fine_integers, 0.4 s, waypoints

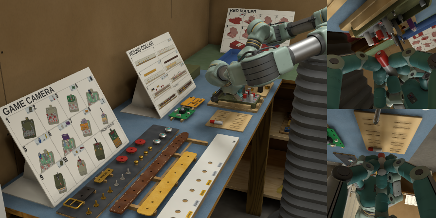R 415 86 136, 13 61 -78, -89 41 17, 9, tips 0 -12 147, 10 6 147, -11 7 146. L 411 101 109, -15 -85 -51, 98 -18 0, 8, tips 0 19 132, 7 -5 131, -5 -6 131. Base. Camera 70 1642 663, 37 -85 -38, -92 -40 0
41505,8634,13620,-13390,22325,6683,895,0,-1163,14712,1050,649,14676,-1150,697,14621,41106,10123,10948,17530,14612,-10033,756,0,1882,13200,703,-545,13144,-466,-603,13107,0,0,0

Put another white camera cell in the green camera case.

41481,8651,13654,-13394,22319,6699,0,0,-72,14206,-137,-141,13991,-99,14,13976,41115,10093,10928,17532,14617,-10032,1209,0,2180,13218,988,-680,13176,-738,-774,13129,0,-2,1
